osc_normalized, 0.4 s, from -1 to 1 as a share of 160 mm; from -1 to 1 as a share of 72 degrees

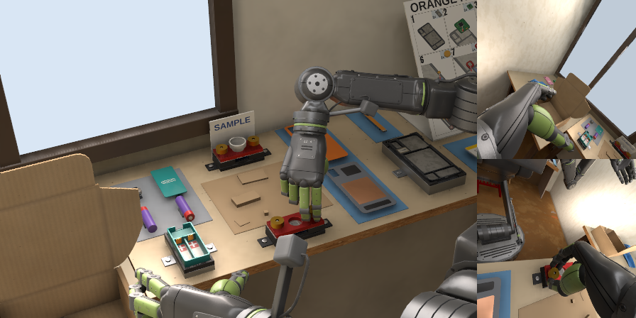R 482 -28 45, -2 -1 -100, -55 83 1, 22, tips 15 27 125, 24 63 126, 6 64 125, -10 40 66, -21 39 60. L 276 405 289, 76 -53 -38, -60 -80 -9, 96, tips 15 12 123, 21 -106 124, 4 -106 125, -13 -107 122, -28 -104 102. Base. Camera -271 795 900, 63 -54 -56, -67 -74 -4

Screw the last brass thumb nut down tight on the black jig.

[0.000, 0.000, 0.000, 0.002, 0.001, 0.040, 0.93, 0.009, 0.084, -0.026, -0.010, -0.044, -0.016, -0.003, -0.035, -0.015, 0.000, 0.000, -0.014, -0.002, 0.003, -0.015, 0.000, 0.000, 0.000, 0.000, 0.000, 0.000, -1.00, 0.000, 0.000, 0.000, 0.000, 0.000, 0.000, 0.000, 0.000, 0.000, 0.000, 0.000, 0.000, 0.000, 0.000, 0.000, 0.000, 0.000, 0.000]
